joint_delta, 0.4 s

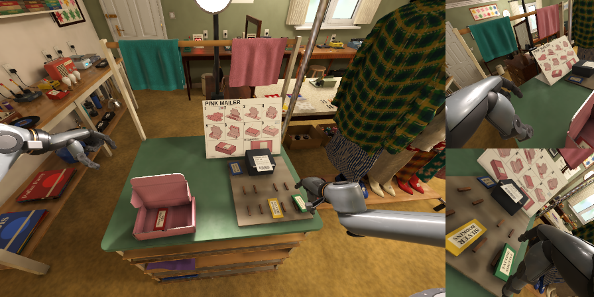R joints 24 101 -73 128 4 -36 91, 445 -368 866, 2 -14 -99, 100 1 2, 64, tips 17 -8 123, 29 101 125, 6 44 75, -13 40 67. L joints 5 61 12 116 83 -69 11, 545 340 1073, 3 -37 -93, -95 26 -14, 40, tips 17 -7 124, 27 -85 125, 6 -44 75, -13 -40 67. Torso joints 693. Base. Head -6 43. Camera 132 -7 1453, 73 -7 -68, -10 -100 0

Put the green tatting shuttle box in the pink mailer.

R472435496443439498524499t500501500i500500500m500500500r500500501 L500500500500500500500499t501500500i500499500m500500500r500500500 B500500500 E501500
